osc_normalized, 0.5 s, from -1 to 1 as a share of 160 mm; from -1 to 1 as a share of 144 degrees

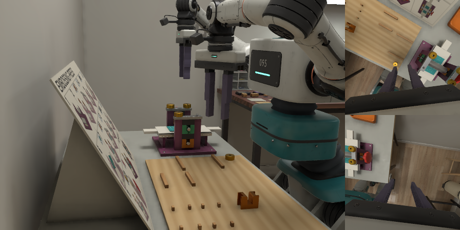R 314 -326 991, 0 0 -100, 1 -100 0, 60. L 315 98 931, 0 0 -100, 61 -80 0, 38. Base. Camera 602 976 1122, -18 -96 -21, -98 18 2

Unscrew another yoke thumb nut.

[0.000, 0.000, 0.000, 0.000, 0.000, 0.000, 0.06, 0.285, -0.216, 0.091, 0.000, 0.000, -0.349, 0.41, 0.000, 0.000, 0.000]
